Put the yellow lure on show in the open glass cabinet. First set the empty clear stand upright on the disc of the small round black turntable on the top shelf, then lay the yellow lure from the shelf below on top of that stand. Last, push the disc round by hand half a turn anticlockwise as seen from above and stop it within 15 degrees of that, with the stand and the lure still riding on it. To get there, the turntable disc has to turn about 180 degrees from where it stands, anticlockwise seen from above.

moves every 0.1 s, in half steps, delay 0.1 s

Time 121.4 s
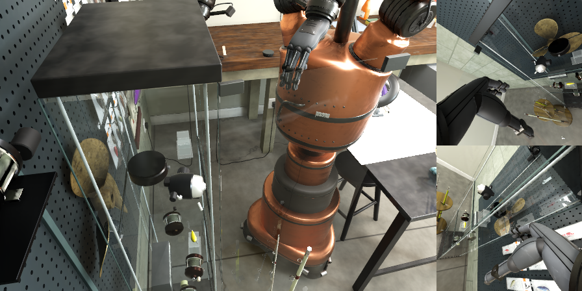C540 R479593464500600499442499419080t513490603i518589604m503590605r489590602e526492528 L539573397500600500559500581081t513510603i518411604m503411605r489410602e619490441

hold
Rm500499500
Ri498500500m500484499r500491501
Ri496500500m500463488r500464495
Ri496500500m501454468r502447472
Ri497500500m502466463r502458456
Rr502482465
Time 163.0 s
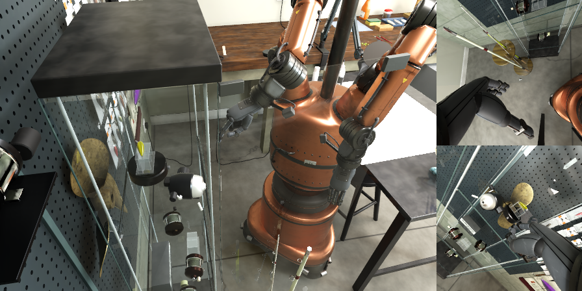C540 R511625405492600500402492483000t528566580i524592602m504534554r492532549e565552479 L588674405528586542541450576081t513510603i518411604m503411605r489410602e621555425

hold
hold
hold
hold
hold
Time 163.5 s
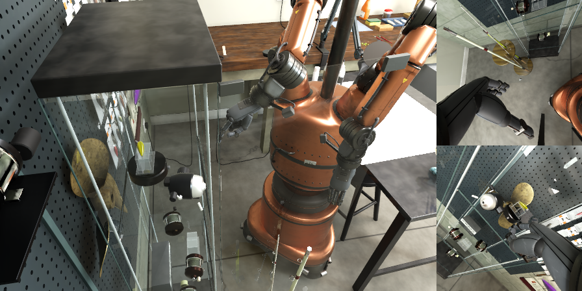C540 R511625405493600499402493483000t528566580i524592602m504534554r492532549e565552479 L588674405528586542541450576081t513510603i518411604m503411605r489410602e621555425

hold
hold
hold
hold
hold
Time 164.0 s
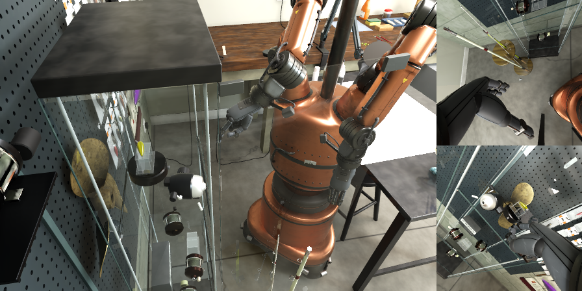C540 R511625405493600499402493483000t528566580i524592602m504534554r492532549e565552479 L588674405528586542541450576081t513510603i518411604m503411605r489410602e621555425

done
